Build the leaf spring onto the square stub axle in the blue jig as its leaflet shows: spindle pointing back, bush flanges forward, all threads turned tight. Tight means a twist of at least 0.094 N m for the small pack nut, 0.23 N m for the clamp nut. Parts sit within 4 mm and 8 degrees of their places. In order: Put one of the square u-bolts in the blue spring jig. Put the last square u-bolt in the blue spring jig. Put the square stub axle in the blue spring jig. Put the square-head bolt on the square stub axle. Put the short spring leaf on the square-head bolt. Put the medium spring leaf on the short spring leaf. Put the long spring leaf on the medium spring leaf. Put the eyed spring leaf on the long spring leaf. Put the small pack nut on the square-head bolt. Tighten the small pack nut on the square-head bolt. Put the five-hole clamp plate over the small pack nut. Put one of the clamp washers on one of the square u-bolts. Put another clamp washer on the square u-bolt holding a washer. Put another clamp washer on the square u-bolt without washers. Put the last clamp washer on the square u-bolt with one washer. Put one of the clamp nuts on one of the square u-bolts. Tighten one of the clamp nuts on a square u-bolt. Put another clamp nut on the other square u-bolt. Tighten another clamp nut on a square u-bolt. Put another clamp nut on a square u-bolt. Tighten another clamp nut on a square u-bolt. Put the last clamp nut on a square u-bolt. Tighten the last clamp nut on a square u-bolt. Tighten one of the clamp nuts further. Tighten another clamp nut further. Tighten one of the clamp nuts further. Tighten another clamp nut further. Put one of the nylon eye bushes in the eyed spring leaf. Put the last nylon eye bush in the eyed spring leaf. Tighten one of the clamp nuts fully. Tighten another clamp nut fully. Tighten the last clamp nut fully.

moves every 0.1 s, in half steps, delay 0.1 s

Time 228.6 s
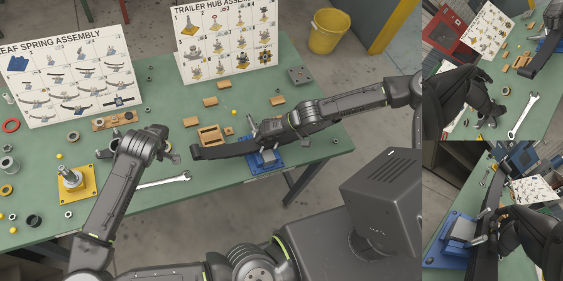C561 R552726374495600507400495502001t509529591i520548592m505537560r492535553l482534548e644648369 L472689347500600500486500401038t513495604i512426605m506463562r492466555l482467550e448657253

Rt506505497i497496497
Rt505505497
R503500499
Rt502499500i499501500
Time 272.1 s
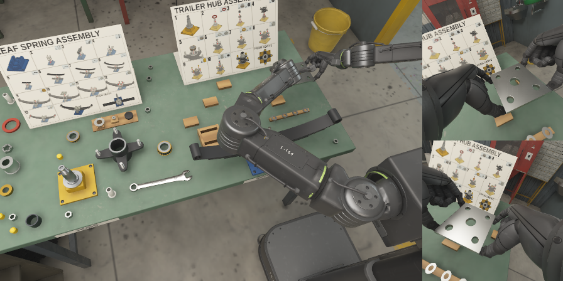C561 R596712438459591490471497596039t510503605i512573605m505537560r492534554l482533549e694653406 L574711431539591516530504405038t511496604i512427605m506463561r492466554l482467549e520658341

R439496380e436508503 L443496381502502501500
R439496380502498501500e429508501 L443496381
R439498380e422504496 L443496381
R441498381501500503500e416502493 L445498382500500500500
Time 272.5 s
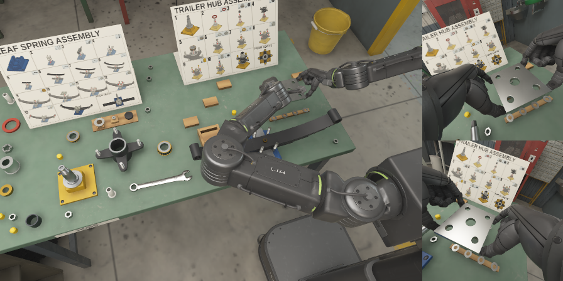C561 R585711418459591491471496595039t510503605i512573605m505537560r492534554l482533549e684654407 L563711411539591517530505405038t511496605i512427605m506463561r492466554l482467549e510659320

R441496381501500503500 L444498384
R441496381 L444496384502500501500
R441498381502498501500e400508477 L444498384
R444502386e399498468 L449504390e528514358
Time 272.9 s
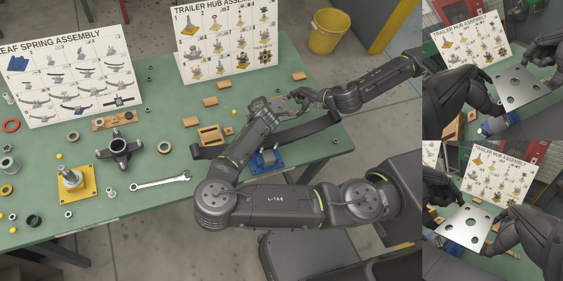C561 R574711398458590492471495595039t510503605i512573605m505537560r492534554l482533549e669655405 L552711391539591518530506405038t511496605i512427605m506463561r492466554l482467549e507662294

R451508396501500503500e408514467 L452508399500502500500
R463514419501500503500e434540475 L466516422
R476516444e459554483 L479516447
R488516471e478552489 L490516472
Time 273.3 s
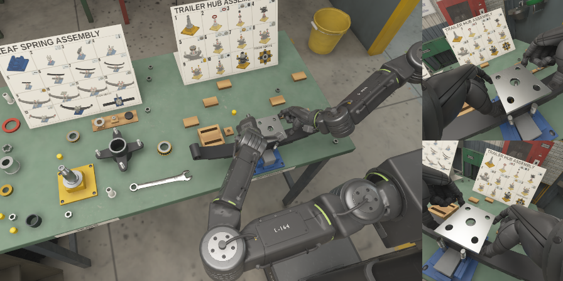C561 R565713380458590493471494595039t510503605i512573605m505537560r492534554l482533549e653658400 L543713373539590519530507405038t511496604i512427605m506463561r492466554l482467549e513664271

R495512488e493538496 L498510487
Re497526497 L502504494
R501500496
hold
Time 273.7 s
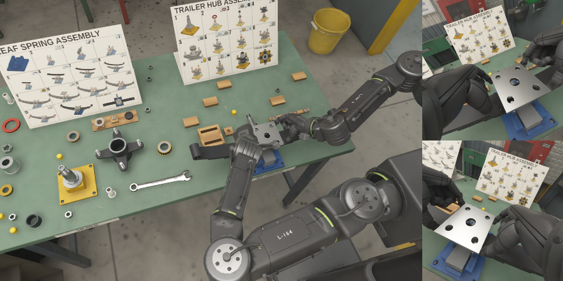C561 R563716376457590493471494595039t510503605i512573605m505537560r492534554l482533549e651665399 L541715369539590518529506405038t511496604i512427605m506463561r492466554l482467549e514664267

R501498496 L504498499
hold
hold
hold
R504500499504498501500e498492499 L506500500506500502500
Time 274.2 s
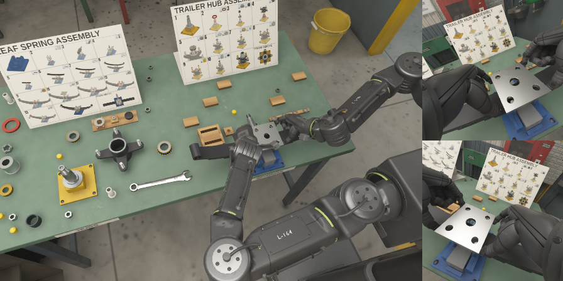C561 R563716376457590493471494595039t510503605i512573605m505537560r492534554l482533549e651666399 L541716369539590518529506405038t511496604i512427605m506463561r492466554l482467549e514664267

R506502500508498500500e494484498 L508502500508500502500
R506506500 L508506500
R504506499 L508508500
R503508499 L506508500
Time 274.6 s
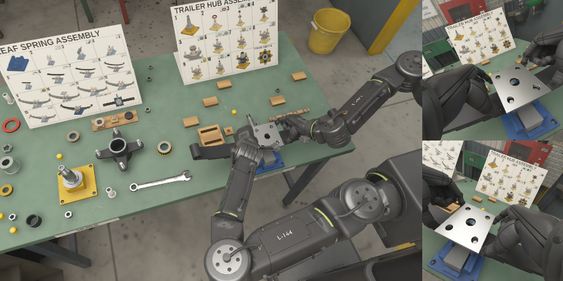C561 R564717376457590495470491595039t511503605i512573605m505537560r492534554l482533549e650664399 L541717369538590521530509405038t511496604i512427605m506463561r492466554l482467549e515665267

R503506499 L504506499
R502504501 L504502501
R501500503e502508501 L503500503
R499498504e504512501 L503498505
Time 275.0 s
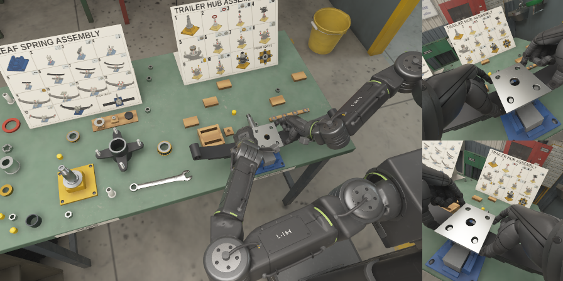C561 R564718377457590496470490595039t511503605i512573605m505537560r492534554l482533549e650665399 L542718370538590521529510405038t511496604i512427605m506463561r492466554l482467549e514665267

R499498504e502506501 L503498505
Re502506501
R502500501 L504498501
R503500499 L504500499
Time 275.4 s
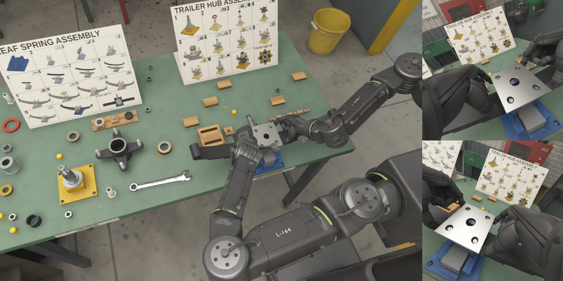C561 R563718377457590495470491595039t511503605i512573605m505537560r492534554l482533549e651667399 L541719371538590521530510405038t511496604i512427605m506463561r492466554l482467549e514665268

R503504499496500499500e503520499 L504502499498500499500
R501506498494500498500e504526499 L504506499494500498500
R502508501490500497500e508528500 L506506502490500497500
R502506501492500500500e508526500 L506506502490500497500
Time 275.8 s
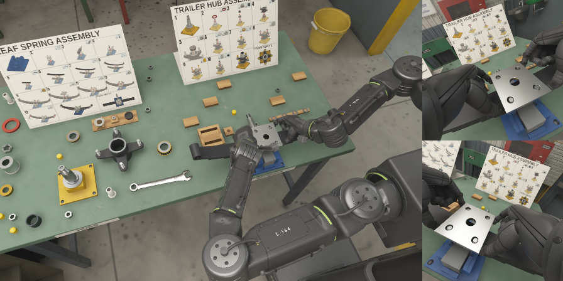C561 R563719377458591494470492595039t511503605i512573605m505537560r492534554l482533549e651669399 L541719371538590520530508405038t511496604i512427605m506463561r492466554l482467549e514664269

R503504499494500500500e508522500 L504502499
Re504518499 L505500497496500499500
R501498496498500499500 L505498497
R501498498
